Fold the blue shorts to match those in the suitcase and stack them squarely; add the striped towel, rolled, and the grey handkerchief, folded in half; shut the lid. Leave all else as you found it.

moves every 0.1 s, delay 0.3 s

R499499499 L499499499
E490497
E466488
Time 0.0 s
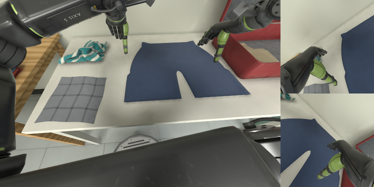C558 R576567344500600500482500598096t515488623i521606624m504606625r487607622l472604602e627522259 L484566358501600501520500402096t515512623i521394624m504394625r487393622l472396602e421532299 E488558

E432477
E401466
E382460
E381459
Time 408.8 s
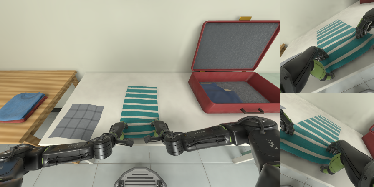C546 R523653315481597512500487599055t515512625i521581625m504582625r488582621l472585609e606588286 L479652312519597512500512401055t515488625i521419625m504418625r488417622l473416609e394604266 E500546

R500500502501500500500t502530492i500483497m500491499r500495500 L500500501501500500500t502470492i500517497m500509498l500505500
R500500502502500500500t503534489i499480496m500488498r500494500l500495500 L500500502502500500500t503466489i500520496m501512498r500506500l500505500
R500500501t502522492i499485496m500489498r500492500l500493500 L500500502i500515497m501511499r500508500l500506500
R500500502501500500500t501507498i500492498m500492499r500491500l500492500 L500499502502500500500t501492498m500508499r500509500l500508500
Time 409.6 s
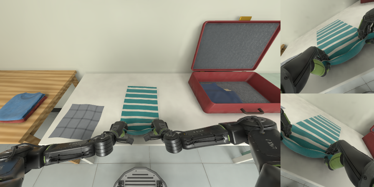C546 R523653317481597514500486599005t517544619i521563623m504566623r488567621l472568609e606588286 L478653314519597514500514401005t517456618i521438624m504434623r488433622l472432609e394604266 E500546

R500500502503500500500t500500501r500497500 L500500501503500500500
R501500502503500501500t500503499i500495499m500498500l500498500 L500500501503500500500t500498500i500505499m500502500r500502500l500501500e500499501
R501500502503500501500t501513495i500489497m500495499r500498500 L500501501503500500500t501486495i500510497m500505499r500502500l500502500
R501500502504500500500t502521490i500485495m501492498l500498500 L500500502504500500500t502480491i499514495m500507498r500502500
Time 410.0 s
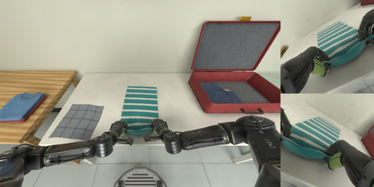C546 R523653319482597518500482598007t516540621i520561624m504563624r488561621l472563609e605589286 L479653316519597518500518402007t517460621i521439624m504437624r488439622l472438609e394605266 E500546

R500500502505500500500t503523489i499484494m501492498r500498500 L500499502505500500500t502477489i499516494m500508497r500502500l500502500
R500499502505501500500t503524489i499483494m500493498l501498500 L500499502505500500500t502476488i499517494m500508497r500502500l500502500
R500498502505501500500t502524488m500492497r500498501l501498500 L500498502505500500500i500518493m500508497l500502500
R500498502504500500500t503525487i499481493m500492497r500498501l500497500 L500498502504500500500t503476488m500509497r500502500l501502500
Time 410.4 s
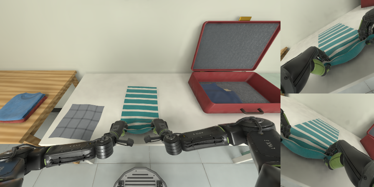C546 R523653320481596522500477597004t517541621i521560624m504560624r488559621l472561609e606590285 L479653317519596522499523403003t517458621i521440624m504439624r488442622l472439609e394605266 E500546

Ri499480492m500491497r500497500 Lt503475487i500519492r500502500l501502500
R501499500501500500500l500498500 L501499500501500499500m501510496r500502500l500502500
R501499499t503525488r500498500l500498500 Lt502476488i498519493l500502500
Rt502523489i499482493r500498500 L500499499t501477488i497518493m500509496r500501500
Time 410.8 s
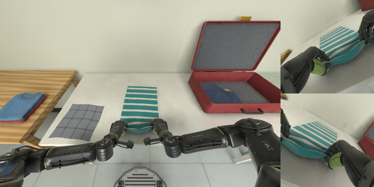C546 R523652321481594529500470596002t516542621i520560625m504559624r488556622l472557610e605591285 L478652318519594529499529404002t517457621i522440625m504441625r488444622l472442609e395606264 E500546

Rt502521490i498483494m501493497 Lt501478490m500509497r500501500
Rt501519491i498484494r500498499l500499500 Lt501480491i498517494m500508497r500502500l500501500
R500499499499500500500t501516494i499485495m501494498 L500498499499500500500t501482492i499516494
R500494498493500500500t501514495i500486496 L499494499493500501500t501484493i499515495m501507497l500501500
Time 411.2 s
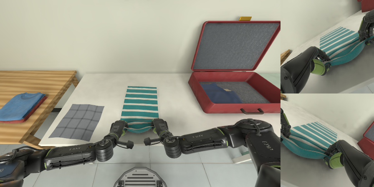C546 R523652321481594530500470595001t517542622i522560625m503558625r488555622l472555610e605591284 L479652318520594529500530405001t517457622i522440625m504441625r488446622l472444609e394606264 E500546

R500489497486500500500t500513495i500487496m500495498r500498500 L498489498487500501500t501487495i500513496m501506498l500501500
R500488496484500500500t500511496i499488496m500495498l500499500e504479510 L499488498484500501500t500489496i500512496
R500489495484500500500t499509497i499490497m500496499r500498500 L499489497484500500500t500489496r500501500
R501491494484500500500t499508498i499491497 L500490496484500500500t500490496i499510496m500505498
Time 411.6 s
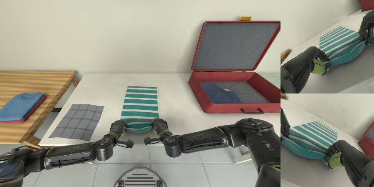C546 R523651320481596523501477597002t517541623i521559626m504558625r487553622l472554610e606588286 L478651318519595523500523403002t517458622i521441626m504442625r488447622l472445609e394604267 E500546

R500492493483500500500t499507498i499492497 L499491496483500501500t499491497i499509497
R500493493484500500500t499506498i499493498r500499500l501499500 L500493495483500501500
R500494492484499500500t499504498i500494498m500498499 L500495494484500500500t500489496i499509497e502490514
R501495491484500500500t499503499i500495498 L500496493484500500500t500489496
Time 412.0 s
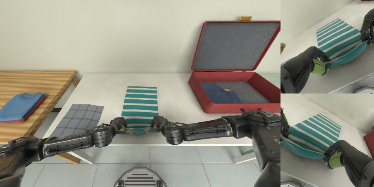C546 R523647317481598499501502600003t517539624i521558626m504557625r487552622l472553610e607581289 L478647315519598499500499400003t517460623i521442626m504442625r488447622l472446609e395599273 E500546

R500496490484500500500t499503500i500496499e499487506 L500496493484500500500t500490496
R500496490484500500500t499504499 L500496493484501500500t500490497m500503499
R500497491483500500500t499505499i500495499 L500497494483501500500
R500498494483500500500t499504499i500496499r500499500 L500499495483500500500t500490497
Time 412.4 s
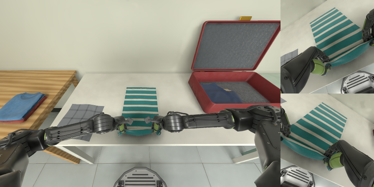C546 R523645313481595475501526597005t516537624i521557626m504557625r487551622l473553610e607575291 L478645312519595475500474403003t517461623i521442626m504443625r488448622l472446609e396596278 E500546

R500499498484500500500 L500499499484500500500t500491497i500507498r500501499l500501500
R500501503484499500500t499504499l500499500 L500500504484500501500t500492497
R500502507483499500500t499503499m500499500 L500501508484500501500t499493498i500506498
R500503512484500500500i499498499 L500503512484500500500t499494498m500502499
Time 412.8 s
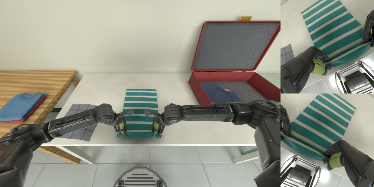C546 R523644309481586452501549587005t516536625i522556626m504556625r487551622l473553609e606573293 L478644309519586452500451413003t516461624i521443625m504443625r488448622l472446609e398595282 E500546

R500503514484500500500 L500503515484500500500t499494499i500504499
R500504515485500500500 L500503515485500500500t499495499
R500504515487500500500t500503499 L500504515487500500500m500501500
R500505514489500500500 L500505514489500500500t499496499r500501500l500501500
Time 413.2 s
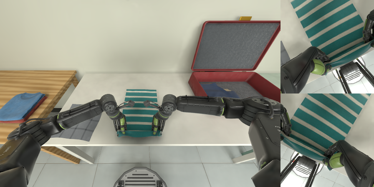C546 R523645312481571433501569573005t516536625i521556626m504556625r487550622l473552610e600574296 L478644313519571432500431428004t516463624i521443625m504444625r488449621l472447609e405595288 E500546

R500506514490500500500 L500505514490500500500i500503499
R500506513490500500500 L500506514491500501500t499497499
R500506512491500500500 L500506513492500501500
R500504507495500500500 L500504507495500500500
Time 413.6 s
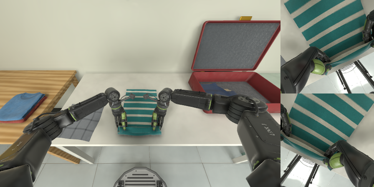C546 R523647318481556420500582558005t515535625i521556625m504556625r487550622l473552609e592577300 L478646319519556419500418443005t516464625i521443626m504444625r488449621l472448609e413595293 E500546

Lt499497499
hold
hold
hold
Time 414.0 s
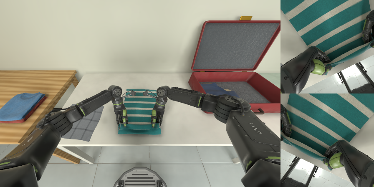C546 R523649322480547414500588548005t515535625i521556625m504556625r487550622l473552609e587580301 L478648323518547414500412452005t516464625i521444625m504444625r488450621l472448609e418595295 E500546

R501499500 Li500502500
R501498497t501511497i500494498m501497499 L500499497499500500500t500489496i499506498m500503499
R500497492499500500500t502523492i500488496m501494498e502497500 L500498491t502477491i499512495m500506497
R500498488498500500500t504534484i499482492m501491496 L500498487499500500500t504466484i498518492m500509496
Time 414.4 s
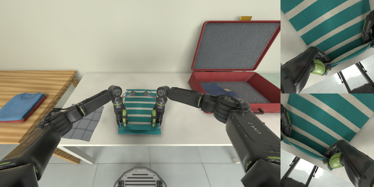C546 R523649322480548414500587549005t515535625i521556625m504556625r487550622l473552609e587580302 L478648323518548414500413451005t515465625i521444625m504444625r488450621l472448609e418595295 E500546

R501500487t504536481i498480491m500491495r500499500 L500500486499500500500t504464482i499519492m501509496
R501501488502500500500t503532484i498482492m500492496 L500501489502500500500t505468484i500518492
R500500492507500500500t501520492i498489496m500496498r500502500l500503500 L500500493507500500500t504480492i504512496m501505498r500497500l500497500
R500499496512500500500t499503499i498499499m500502500r500508500l501505499 L500499496511500500500t502497499i504502499m500499500r500493500l500495500
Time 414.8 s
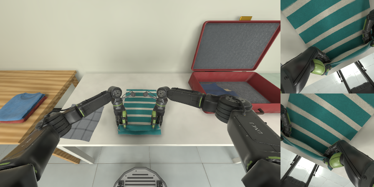C546 R523648319480546414500588547001t516538624i522555626m504554625r487550622l473552609e589579301 L478648319518547413500412453002t514462624i517445625m503445625r488450621l472448609e416596294 E500546

R500498498515500500500t499497500i498502499m500503500l500506500 L499498498514500500500t501503500i504498500m499497500r500492500l501494500
R500497500516500500500t499494500i498504499m500505500r500508500l500506500 L500498499516500500500t500505500i502496500m499495500r500493500l500494500
R500497500516500500500t499494500i498504500m500505501l499507500 L500498500517500500500t499505500i502496500l500494500e485496493
R500497500517500500500t499493500i499506500m500505501r500505500l500507500 L500497500517500500500t500507500i501494500m500495500r500495500l500493500
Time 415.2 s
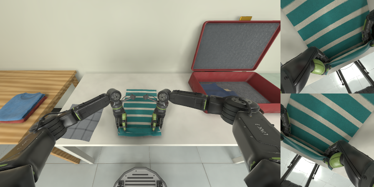C546 R523649317480557420500581558004t516538624i522557626m504556625r487555622l473555609e595577299 L478649317518557420500418442004t516462624i520443626m504443625r488445621l472444609e411596290 E500546

R500497501517501500500t500497500i500503500m500503500l500505500e510492496 L500497501517500499500t500503500i500497500m500498500
R500497501516501500500t500497500i501503500m500503500r500504500l500505500 L500498501515500499500t500503500i499496500m500496500r500495501l500495500
R500498501513500500500 L500498501513499500500
R500499502511500500500t500496500i500504500m500504500r500505500l500504500 L500499501511499500500t500504500i500496500m500496500r500496500l500496500
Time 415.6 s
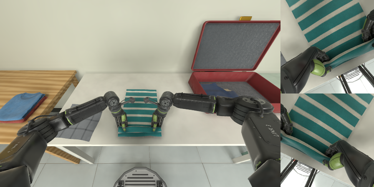C546 R523649318481575437500564577017t515530624i520563625m504562626r487562622l473564609e600574296 L478649318518575437500436423017t515470624i522437625m504438625r488438621l473436609e404595287 E500546

R500500502510500500500i500503500l500503500 L501499502510500500500
R500499502510500500500t500495500i500505500m500505500r500505500l500505500 L500499503511500500500t500505500i500496500m500495500r500495500l500495500
R500499503511500500500 L500499503511500500500i500497500
R500498503512500500500t500495500i500505500m500505500r500505500l500505500 L500498503511500500500t500505500i500495500m500495500r500495500l500495500
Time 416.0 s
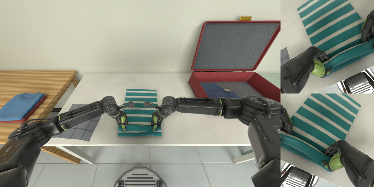C546 R523649320481586453501548588024t515527624i521566625m504566626r487567622l473569609e603574295 L478649320519586452500452413024t515472624i521433625m504434625r488433622l472431609e401595284 E500546

R500496503511500500500 L500496503511500500500
R500493503510500500500t500497500i500503500m500503500l500503500 L500493503510500500500t500503500i500497500m500497500r500497500l500497500
R500490501509500500500 L500490501509500500500t500502500
R500488498508500500500e504497498 L500488499508500500500
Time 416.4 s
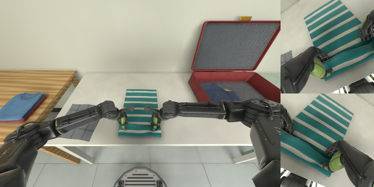C546 R523649322481593468501533594034t515522624i521572625m504572626r487572622l473574609e604575293 L478649322518593467500467406034t515478624i521428625m504428625r488428622l472426609e399596282 E500546

R500487498508500500500e504495499 L500487497508500500500
R500487498508500500500 L500487497508500499500
R500487497507500500500 L500487497507500499500
R500490497505500500500 L500490498505500500500
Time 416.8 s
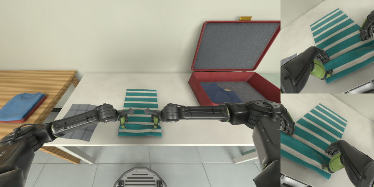C546 R523645323481596480500520598038t514520624i521574625m504574626r487574622l473576609e606574292 L478644324518596480500480402039t515480624i521426626m504426625r488426622l472424609e397596280 E500546

L500495499
hold
R500499499
hold
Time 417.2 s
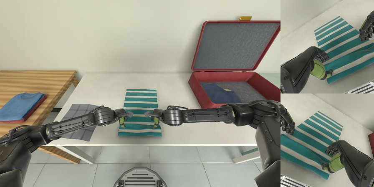C546 R523640323481598489500511599038t514520624i521574625m504574626r487574622l473576609e607573292 L478640323519598489500489401039t515480624i521426626m504426625r488426622l472424609e396595279 E500546

R500499496501500500500t501497500i500502500m500502500r500503499l500502500 L500499496502500500500t500503500i500497500m500497500r500497500l500497500
R500500491503500500500 L501500492504500500500
R500501489505500500500t500496500i500503500m500503500r500504500l500503500 L501501490505500500500t500505500i500495500m500496500r500495500l500495500
R500501489505500500500 L501502491505500500500r500497500l500497500
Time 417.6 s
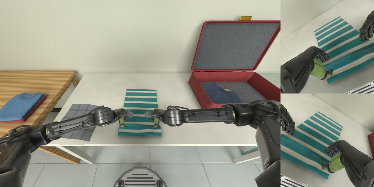C546 R523640323481598489500511599039t514520624i521574625m504574626r487574622l473576609e607573291 L478640323519598489500489401039t515480624i521426626m504426625r488425622l472423609e396595279 E500546

R499502490505500500500t500497500i500503500m500503500r500503500l500503500 L500502492504500500500t500505500i500496500m500496500r500496500l500496500
R499502491505501500500 L500503492504500500500i500497500e497500496
R499503491504500500500t500497500i500503500m500503500r500503500l500503500 L500503493505500500500t500505500i500496500m500495500r500495500l500496500e497501495
R500503491504500500500 L501503493505500500500
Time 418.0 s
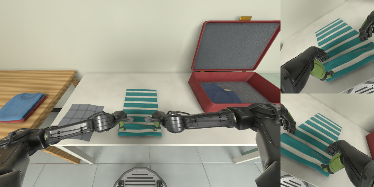C546 R523641319481598496500504600046t515516624i521577625m504577626r487578622l472580609e608576290 L478641320519598496500496400049t515485624i521421626m504421625r487420622l472418609e395597276 E500546

R500506491505500500500t500497500i500503500m500503500r500503500l500503500 L500506493505500500500t501505500i500495500m501495500r500495500l500496500
R500508491507500500500 L500508492505500500500
R500510490507500500500t500497500i500503500m500503500r500502500l500503500e497512497 L500510492506500499500t500505500i500495500m500496500r500496500l501498500
R500511491507500500500 L500512493506500499500m500497500r500497500l501497499
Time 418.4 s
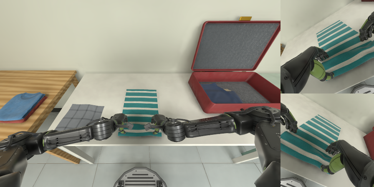C546 R523643316481598503501498600052t515513624i521580625m504580626r487581622l472583609e607580289 L479643317519598503499503400059t514490624i521417626m504416625r487415622l472414609e394599273 E500546

R500512494505500500500t500499500i500501500m500501500l501500500 L500512495504500500500t500502500
R500512497l500499500 L500511498
R500511500499500500500t500504500i500498500m500499500r500497500l500497500 L501510500t500496500i500501500m500501500r500506500l500504501
R500509501497500500500t501513499i500494500m501496499r500494500l500494500 L500509501497500500500t500489500i500504500m500503500l500506501
